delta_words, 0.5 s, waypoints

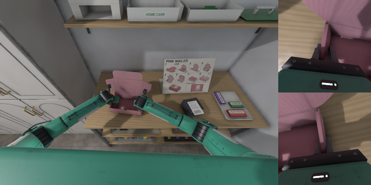R 25 757 457, 5 89 45, 99 0 -13, 9. L -199 744 492, 6 88 47, 99 -1 -12, 26. Base. Head 2 52. Camera 779, 0 79 61, 100 0 0

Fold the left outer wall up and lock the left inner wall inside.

R down 8 tipaway 1 close 1 L left 9 up 1 away 2 tipaway 0 close 17 B500500500 E500500
